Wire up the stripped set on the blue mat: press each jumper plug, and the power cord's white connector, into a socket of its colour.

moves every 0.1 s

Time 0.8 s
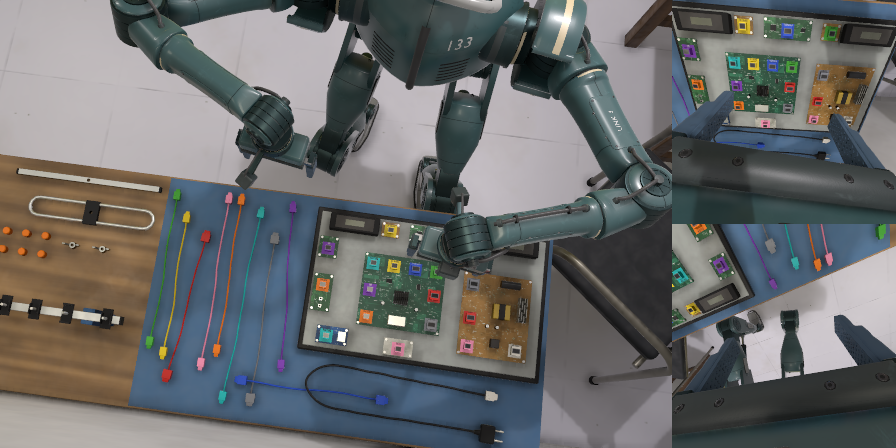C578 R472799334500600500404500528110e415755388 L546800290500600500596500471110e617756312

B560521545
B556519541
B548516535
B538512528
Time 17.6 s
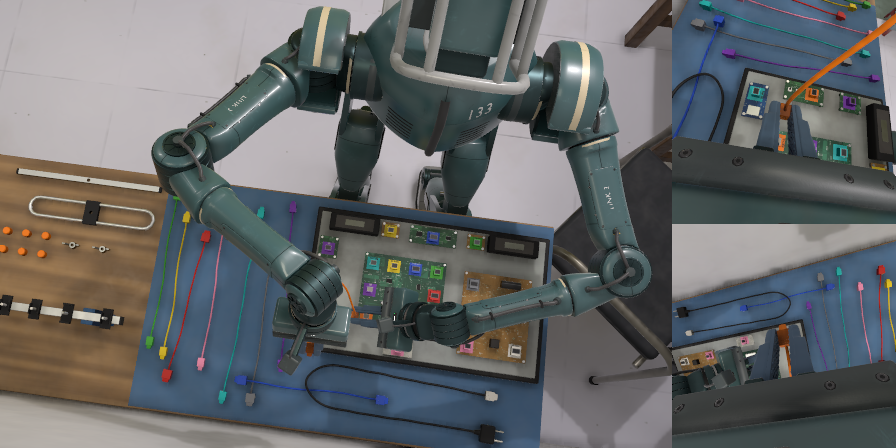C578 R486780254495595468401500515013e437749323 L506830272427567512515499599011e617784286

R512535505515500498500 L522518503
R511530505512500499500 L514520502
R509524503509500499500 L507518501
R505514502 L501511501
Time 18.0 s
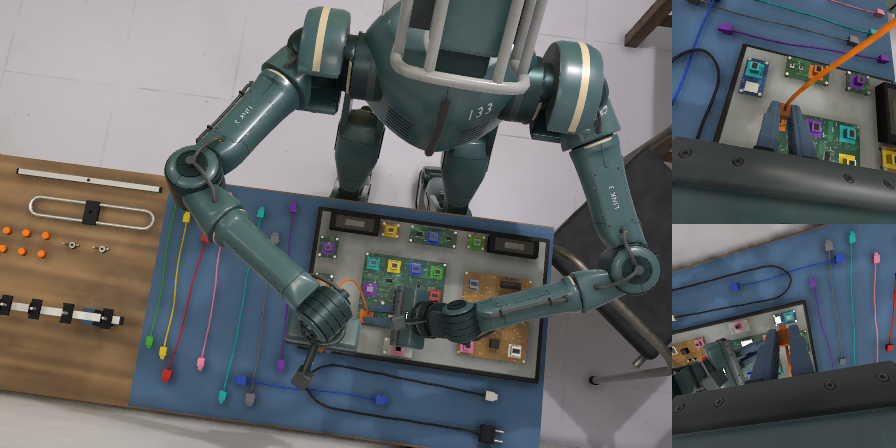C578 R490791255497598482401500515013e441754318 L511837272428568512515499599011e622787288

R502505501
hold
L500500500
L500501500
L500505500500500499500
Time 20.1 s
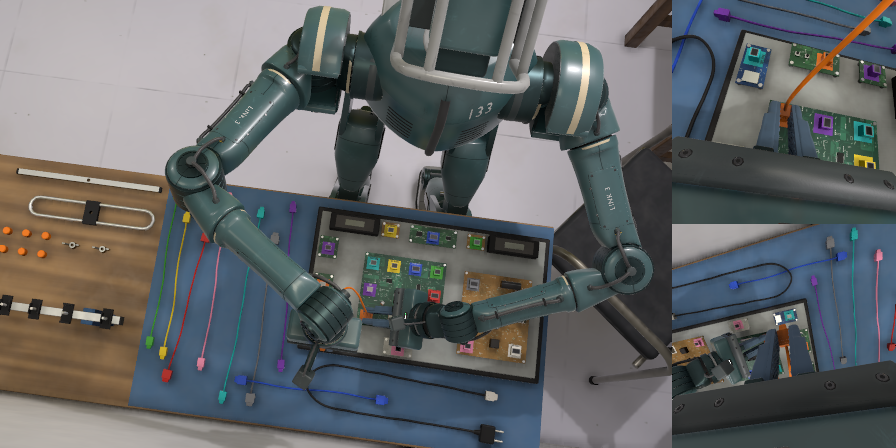C578 R490793255497599483401500515013e442754317 L511844272427567511515500599011e622792288

L500499500
hold
hold
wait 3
L500499500500500500515
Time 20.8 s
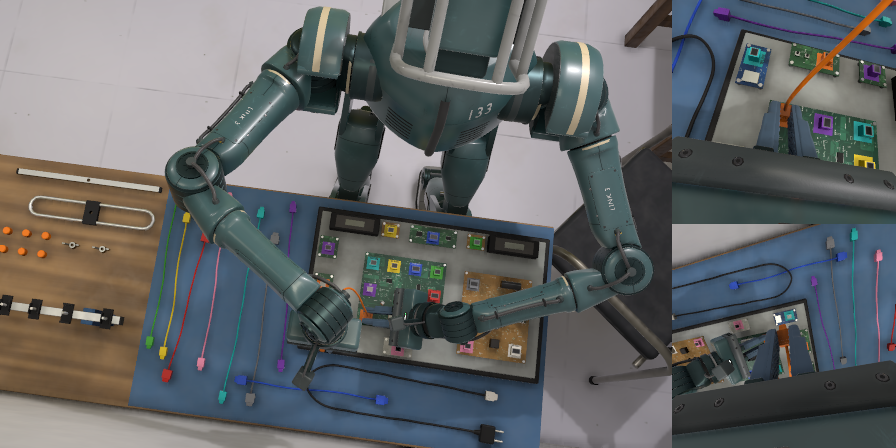C578 R490792255497599483401500515013e442754317 L511844272427567511515500599011e622792288

hold
hold
hold
hold
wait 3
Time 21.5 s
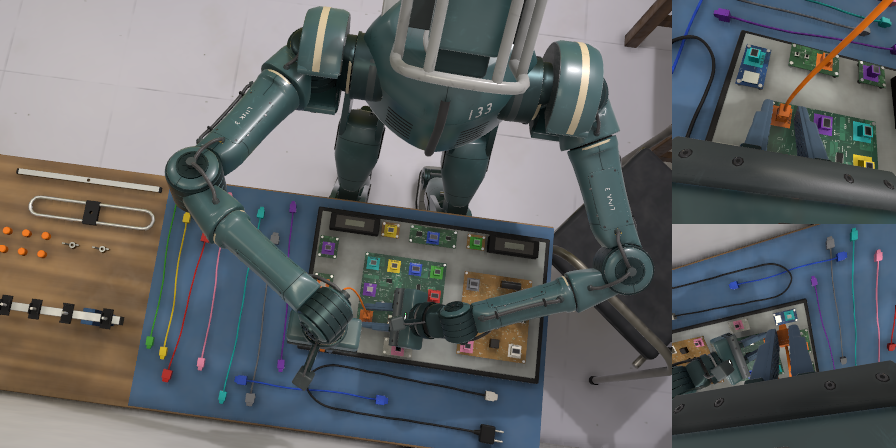C578 R490793255497599483401500515013e442754317 L511844272427567511515500599026e622792288

L504496500
L512487499
R500504505503500499500 L520476497500499501500e521485504
R499511514507500499500 L527468495500498502500e527483507
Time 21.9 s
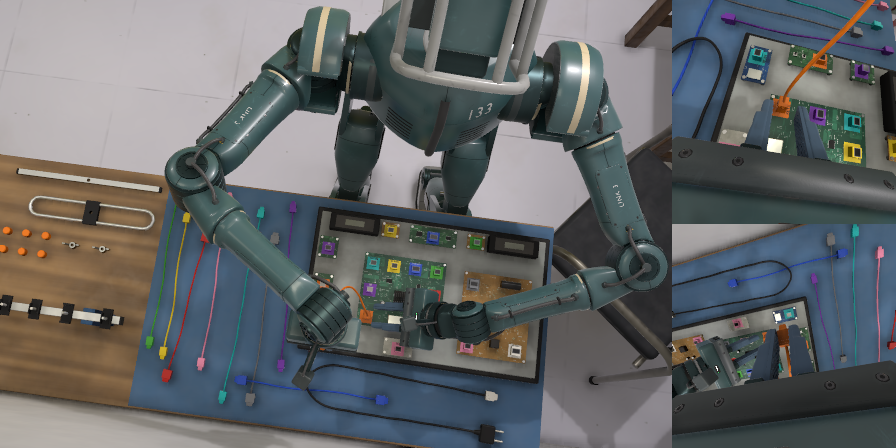C578 R490794257498599486401500515013e441754317 L517837271426567510514500599026e626789289

R499519522511500499500 L524463496500497504500e530485510
R499524527514500498500 L516460499500495508500e527488511
R499528528517500497500 L509463499500495509500
R499530529519499497500 L509467497501496508500
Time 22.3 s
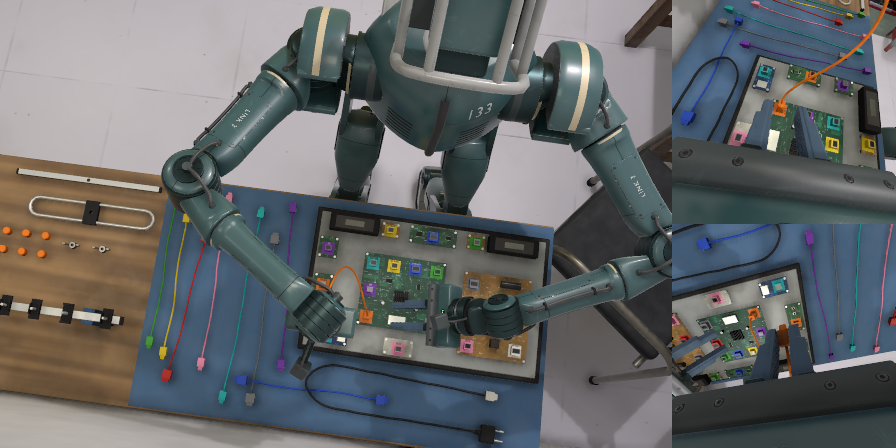C578 R490804268501600507401500515013e439759318 L523822270420559505508502600026e638783294

R500531527520499497500e500513497 L507477496501498505500
R500531526520500497500e501516496 L504489498
R500529524520500497500e503517495
R500529522520500498500e505517494 L500501500
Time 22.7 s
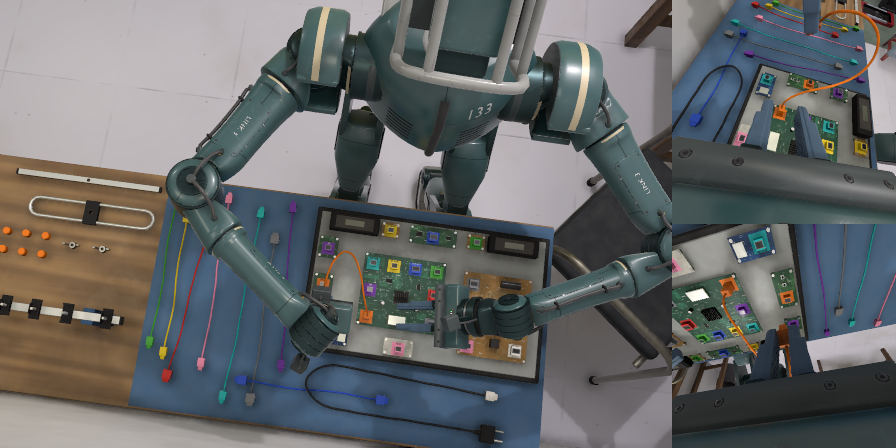C578 R490817279505593535401500514013e439766317 L525817270418557505506501600026e640782295

R500529519520500498500e507512494
R500529518519500497500e507514494
R499530516518500497500e508515494
R499530513517500498500e511514492
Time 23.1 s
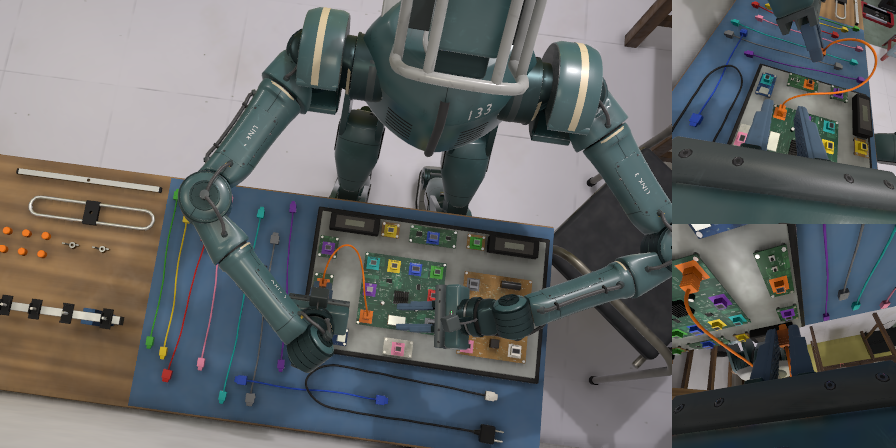C578 R490827285508582557401500514013e442772314 L525817269418557505506501600026e640783295

R499529510514500498500e511515493
R500528506510500499500e510516495
R499522503505500499500
R500511500
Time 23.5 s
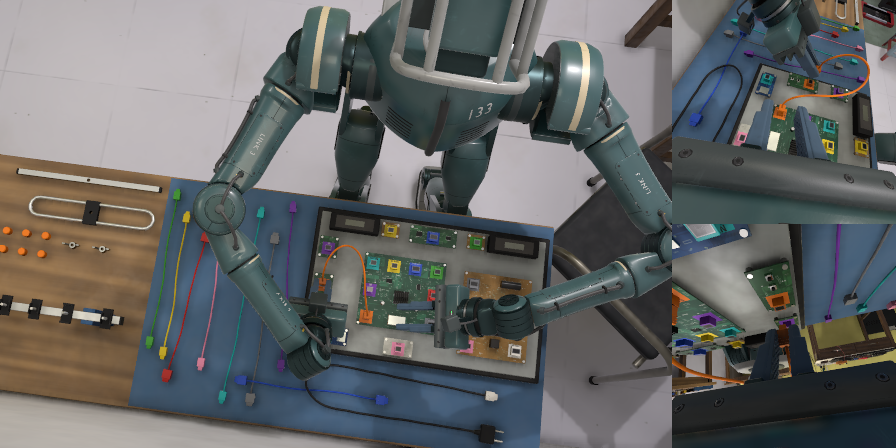C578 R489839288510572569401500514013e446778311 L525818269418557505506501600026e640782295

R500502500500500500500
hold
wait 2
R499504499501500500500
R499509499
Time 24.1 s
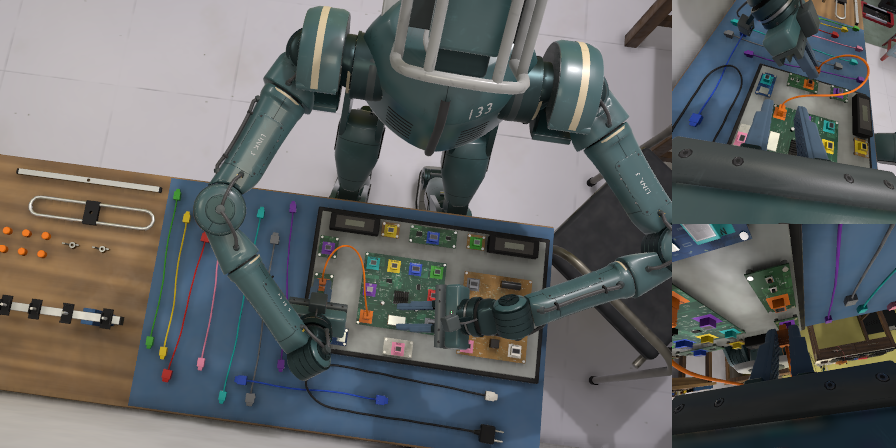C578 R489839288510572569401500514013e447779311 L525817270418557505506501600026e640782295

R500511500
R500509500
R500508500
R500507500
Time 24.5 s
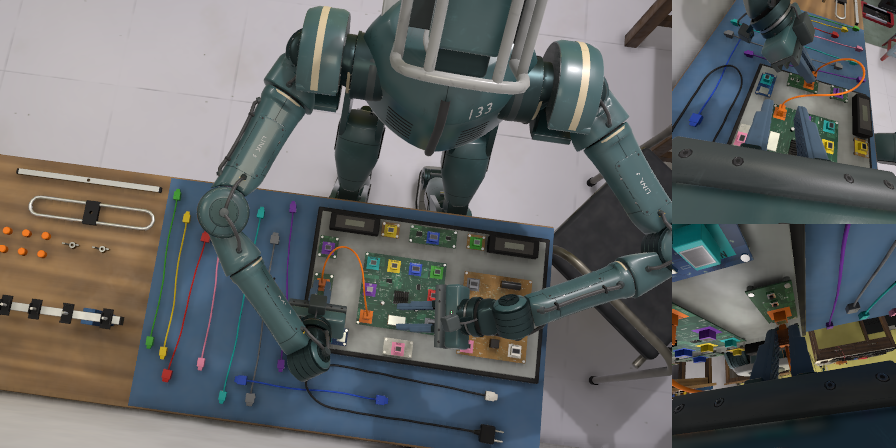C578 R489843288510571570401500514013e448781311 L525817270418557505506501600026e640782295

R500507500
R500507500
R500509500
R500511500
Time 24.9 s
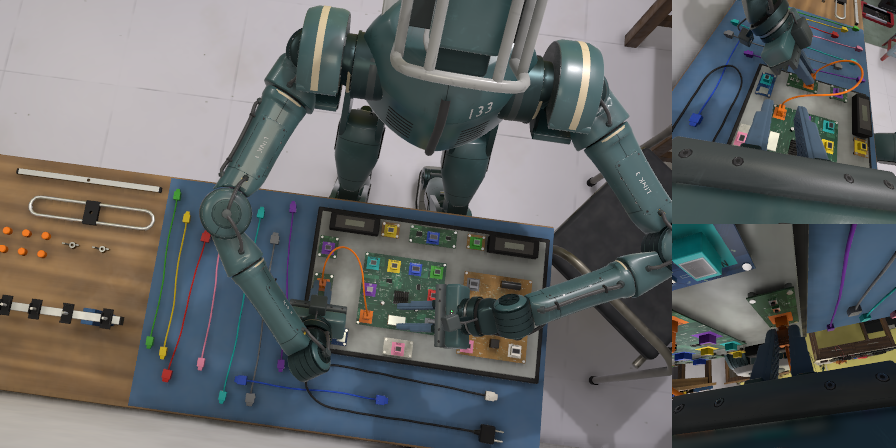C578 R489845288510570570401500514013e449782310 L525817270418557505506501600026e640782295

R499513500499501500500
R499513500
R499512501
hold
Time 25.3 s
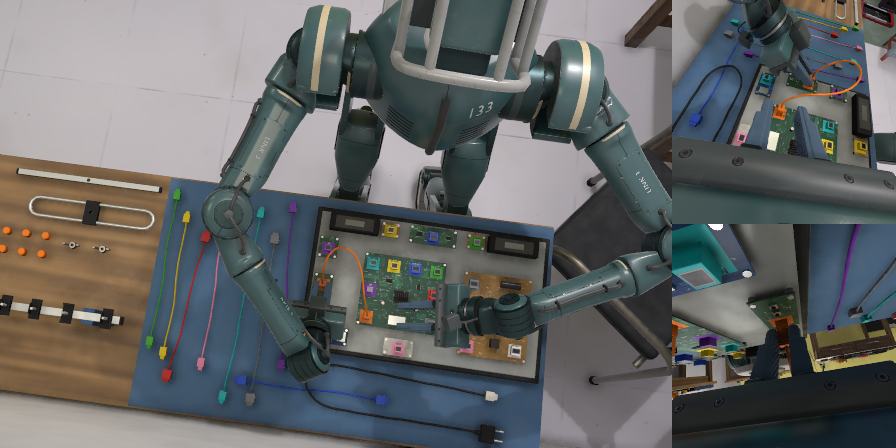C578 R489846288510570571401500514013e449783310 L525817270418556504506501600026e640782295

hold
R500506500499500500500
R500501500500500500500
R500499500
hold
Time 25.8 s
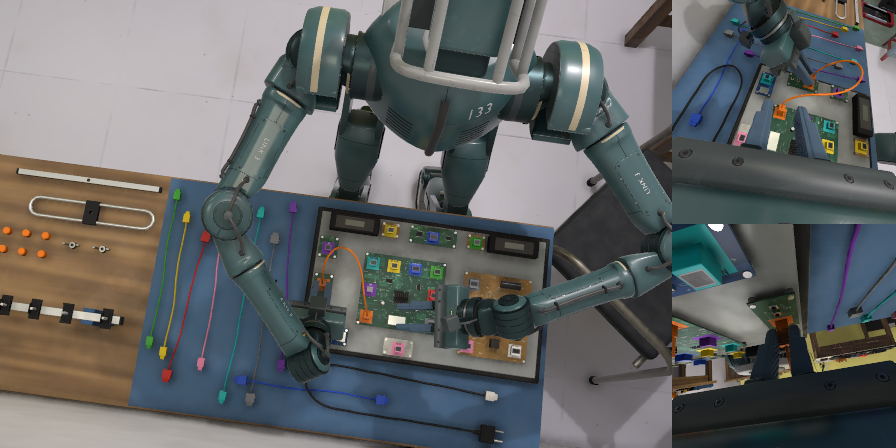C578 R489846288510569571401500514013e449783310 L525818269418557505506501600026e640782295

hold
hold
R500499499500500500512
hold
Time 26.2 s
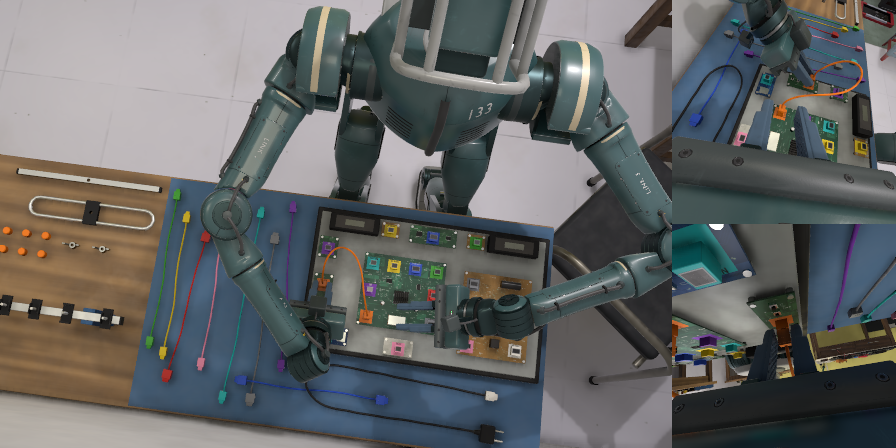C578 R489845288510570571401500514017e449783310 L525817269418557505506501600026e640782295

hold
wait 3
R500499499
R499491493
R498481485
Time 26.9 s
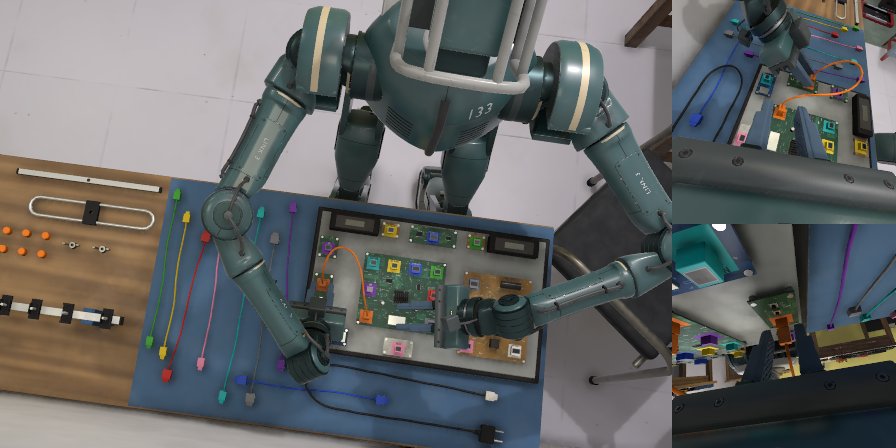C578 R489844287510570571401500514025e449783310 L525817269418557505506501600026e640782295

R497471476497500500500
R496465470493500501500
R494461467488500502500
R494460466484500502500
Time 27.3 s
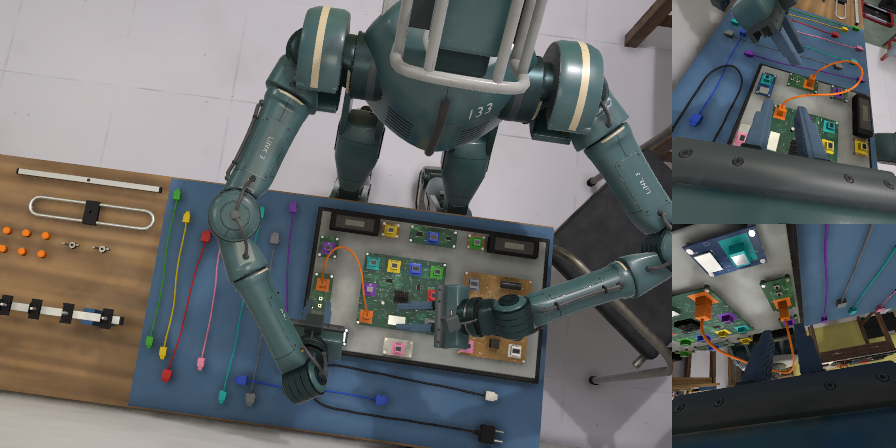C578 R487830275509576564401500514025e453775307 L525817269418557505506501600026e640782295

R494462467481500502500e500467501
R493464468480500503500
R492466470481500503500
R491468470481500503500
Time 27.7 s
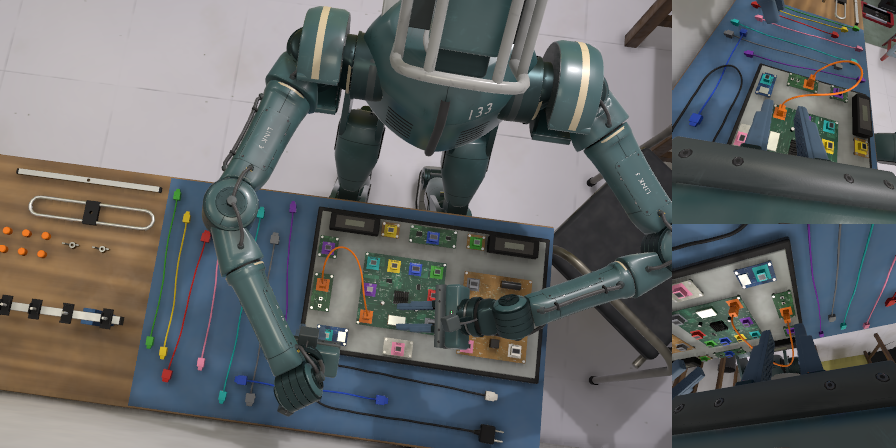C578 R485817263507590544401501514025e453763308 L525817270418557505506501600026e640782295

R488469470481500503500
R484469470481500503500
R475473470481500503500
R465480472480500503500
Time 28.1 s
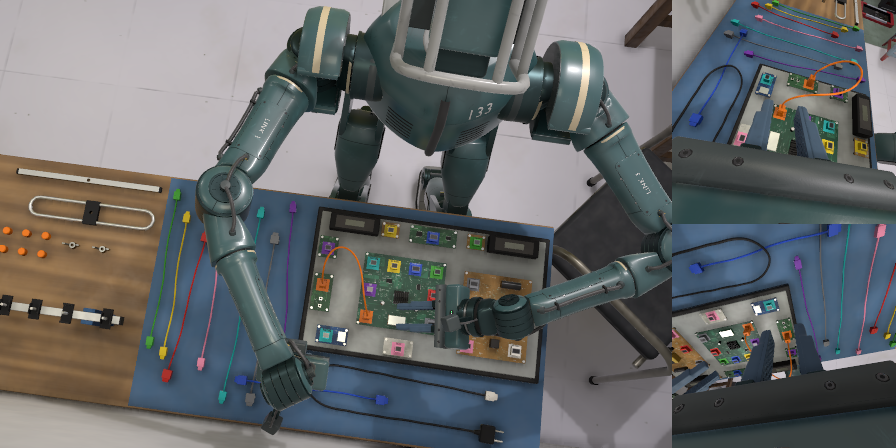C578 R479804251503598518401500514025e451755311 L525817269418557505506501600026e640782295

R456496481480499503500
R450510491481499503500
R450521499481500503500
R454526504481500503500
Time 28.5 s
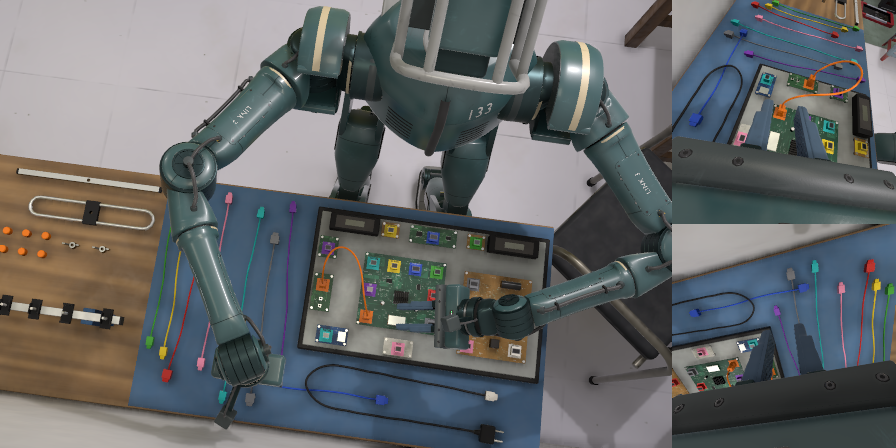C578 R458805244498599487401500513025e436756322 L525817269418557505506501600026e640782295

R460528506481500503500
R463528506481500503500
R465529505481500503500
R467531504481500503500e475517539
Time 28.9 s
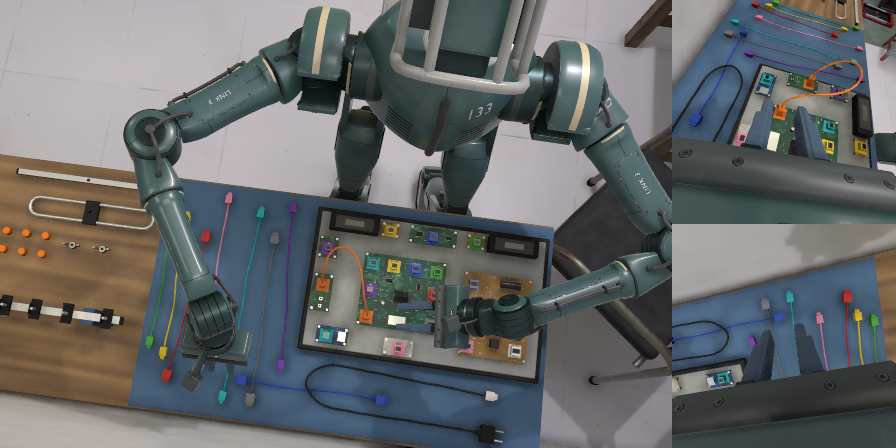C578 R443816246494592460401499513025e420763338 L525817270418557505506501600026e640782295

R467535503480500503500
R468537503481500503500
R472537503484500502500
R478535502486500502500
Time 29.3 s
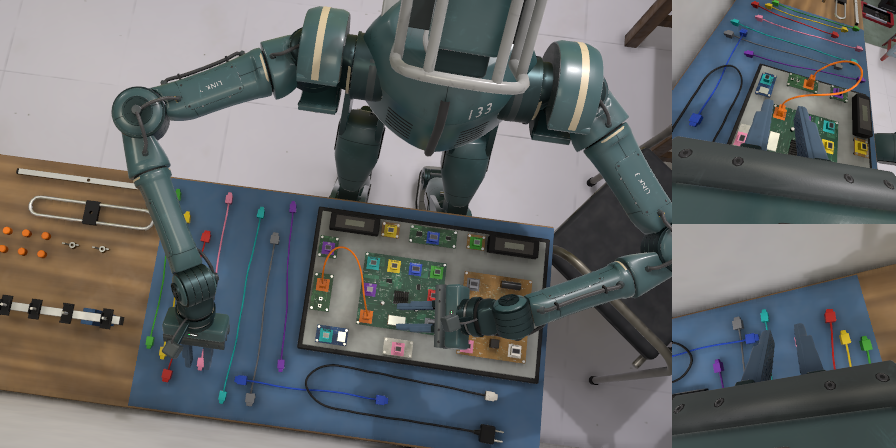C578 R430831248491578438401499513025e413771351 L525817270418557505506501600026e640782295

R486531502490500502500
R494525501493500501500
R498515500
hold
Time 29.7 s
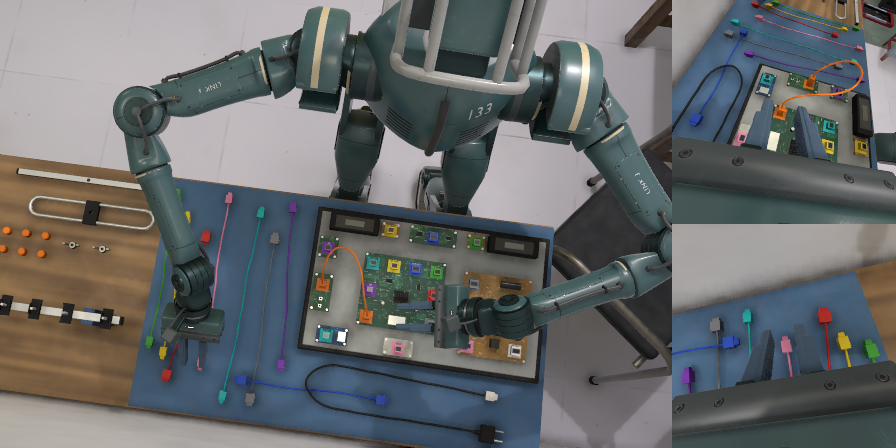C578 R427842248490571430401500513025e412776354 L525817269418557505506501600026e640782295

hold
hold
R503507500500500499500
R505515501
R504520501499499499500
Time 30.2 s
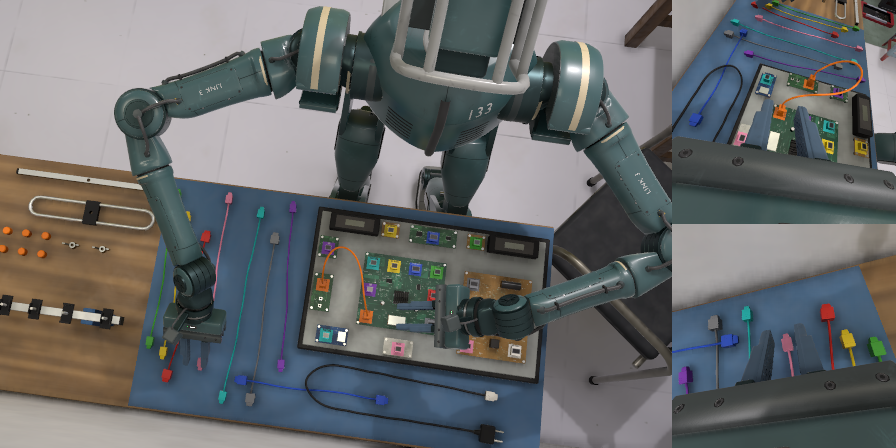C578 R427844249491571430401500513025e413778353 L525817269418557505506501600026e640782295

R502519500499499499500
R500517500500500499500
R500514500
R500511500
